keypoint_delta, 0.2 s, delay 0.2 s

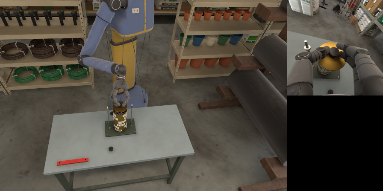R -92 1051 891, 2 52 -86, -95 -24 -17, 22, tips 0 -27 177, 15 13 177, -15 21 179. Base. Camera 1345, 5 73 68, 100 -8 0

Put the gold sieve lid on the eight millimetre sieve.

R502504496485496498513503503t500507498i500500500m500490496 B500500500
